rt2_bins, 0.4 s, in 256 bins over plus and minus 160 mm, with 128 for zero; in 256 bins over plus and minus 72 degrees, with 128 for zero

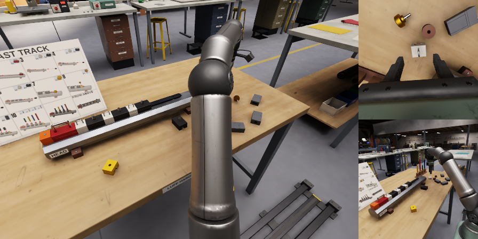R 512 -398 933, 0 0 -100, -56 83 0, 60. Base. Head -30 41. Camera 6 108 1331, 66 -37 -66, -49 -87 0

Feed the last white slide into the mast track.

0 127 128 93 128 129 129 117 128 128 128 128 128
